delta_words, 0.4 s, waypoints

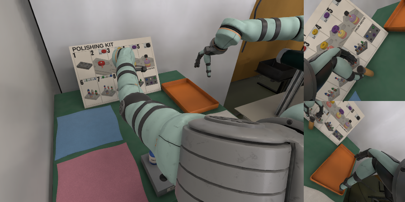R 215 322 684, 0 100 0, -30 0 95, 81, tips 13 -10 103, 18 89 104, 3 90 105. L -109 431 741, 1 100 0, 16 0 -99, 38, tips 13 -14 104, 17 -65 105, 3 -65 106. Base. Camera 532, 0 58 82, 100 0 0

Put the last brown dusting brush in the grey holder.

R right 0 L down 46 tipaway 0 close 1i500500500
